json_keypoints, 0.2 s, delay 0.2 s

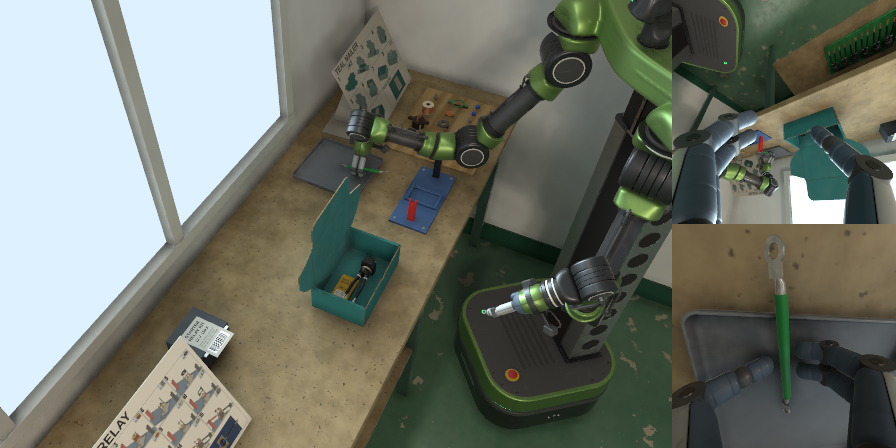R 572 -416 805, 7 9 -99, 52 85 12, 20, tips 0 -19 128, 12 19 131, -12 19 131. L 423 330 1041, 21 -48 -85, 96 26 9, 59, tips 0 38 146, 12 -37 146, -12 -38 147. Base. Camera 972 1053 2243, -14 -65 -75, -98 21 0
{"right": {"points": [562.5, -426.4, 924.4, 561.1, -432.8, 802.9, 582.0, -398.5, 807.5], "thumb": [0.0, -18.8, 127.9], "index": [11.5, 18.7, 130.7], "middle": [-11.5, 18.7, 130.8]}, "left": {"points": [397.2, 386.9, 1143.2, 460.5, 340.3, 1044.4, 384.7, 319.5, 1037.2], "thumb": [0.0, 38.3, 145.6], "index": [11.5, -37.4, 146.4], "middle": [-11.5, -38.0, 146.7]}, "base": [0.0, 0.0, 0.000]}

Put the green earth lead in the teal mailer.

{"right": {"points": [562.7, -425.9, 921.1, 563.4, -428.4, 800.1, 579.8, -401.3, 803.8], "thumb": [0.0, -15.6, 130.0], "index": [11.5, 13.7, 130.7], "middle": [-11.5, 13.7, 130.8]}, "left": {"points": [397.8, 386.8, 1143.0, 461.1, 340.1, 1044.1, 385.1, 319.2, 1037.0], "thumb": [0.0, 38.5, 145.6], "index": [11.5, -37.4, 146.7], "middle": [-11.5, -38.0, 146.8]}}
